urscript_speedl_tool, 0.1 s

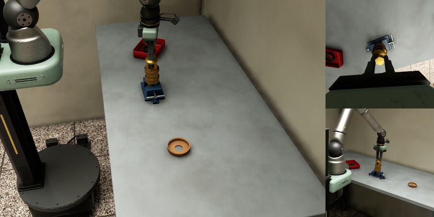R -45 659 1098, 0 100 0, -6 0 -100, 25. Camera 833, 0 64 77, 100 0 0

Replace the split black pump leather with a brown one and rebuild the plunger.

speedl(in_tool([0.000, 0.000, 0.000, 0.00, 0.00, 0.00]), a=5)
rq_move(116)
